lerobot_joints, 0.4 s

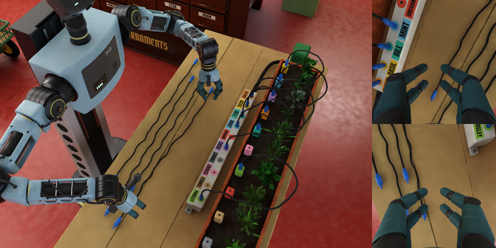R joints 7 85 -19 121 90 -70 44, 393 -312 90, 10 26 -96, 97 -24 4, 23, tips 18 -19 131, 19 20 131, -19 20 131, -19 -20 131. L joints 18 55 -21 122 62 -95 63, 429 255 93, 18 -14 -97, -91 -39 -11, 23, tips 18 20 131, 19 -20 131, -19 -19 131, -19 20 131. Torso joints 667. Base. Camera 763 -657 1202, -26 53 -81, 90 44 0
{"right_j1.pos": 7.0, "right_j2.pos": 85.1, "right_j3.pos": -18.6, "right_j4.pos": 121.1, "right_j5.pos": 89.7, "right_j6.pos": -69.7, "right_j7.pos": 44.2, "right_grip.pos": 20, "right_thumb_x.pos": 18.2, "right_thumb_y.pos": -19.3, "right_thumb_z.pos": 131.1, "right_index_x.pos": 18.6, "right_index_y.pos": 19.5, "right_index_z.pos": 130.9, "right_middle_x.pos": -18.6, "right_middle_y.pos": 19.5, "right_middle_z.pos": 130.8, "right_ring_x.pos": -18.6, "right_ring_y.pos": -19.9, "right_ring_z.pos": 130.9, "left_j1.pos": 18.4, "left_j2.pos": 55.4, "left_j3.pos": -20.7, "left_j4.pos": 122.5, "left_j5.pos": 62.0, "left_j6.pos": -94.6, "left_j7.pos": 62.6, "left_grip.pos": 21, "left_thumb_x.pos": 18.2, "left_thumb_y.pos": 19.7, "left_thumb_z.pos": 130.9, "left_index_x.pos": 18.6, "left_index_y.pos": -19.9, "left_index_z.pos": 131.0, "left_middle_x.pos": -18.6, "left_middle_y.pos": -19.4, "left_middle_z.pos": 131.0, "left_ring_x.pos": -18.6, "left_ring_y.pos": 19.8, "left_ring_z.pos": 131.0, "t1.pos": 666.8, "forward.pos": 0.0, "left.pos": 0.0, "turn_left.pos": 0.0}

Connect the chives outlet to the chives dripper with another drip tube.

{"right_j1.pos": 6.2, "right_j2.pos": 85.5, "right_j3.pos": -22.3, "right_j4.pos": 124.7, "right_j5.pos": 79.3, "right_j6.pos": -76.0, "right_j7.pos": 45.7, "right_grip.pos": 20, "right_thumb_x.pos": 18.2, "right_thumb_y.pos": -19.7, "right_thumb_z.pos": 131.1, "right_index_x.pos": 18.6, "right_index_y.pos": 20.0, "right_index_z.pos": 130.7, "right_middle_x.pos": -18.6, "right_middle_y.pos": 20.3, "right_middle_z.pos": 131.2, "right_ring_x.pos": -18.6, "right_ring_y.pos": -19.9, "right_ring_z.pos": 130.8, "left_j1.pos": 15.9, "left_j2.pos": 62.4, "left_j3.pos": -22.5, "left_j4.pos": 117.7, "left_j5.pos": 65.3, "left_j6.pos": -94.7, "left_j7.pos": 41.3, "left_grip.pos": 21, "left_thumb_x.pos": 18.2, "left_thumb_y.pos": 20.2, "left_thumb_z.pos": 131.1, "left_index_x.pos": 18.6, "left_index_y.pos": -19.9, "left_index_z.pos": 130.9, "left_middle_x.pos": -18.6, "left_middle_y.pos": -19.6, "left_middle_z.pos": 130.8, "left_ring_x.pos": -18.6, "left_ring_y.pos": 19.8, "left_ring_z.pos": 130.9, "t1.pos": 666.8, "forward.pos": 0.0, "left.pos": 0.2, "turn_left.pos": 0.0}
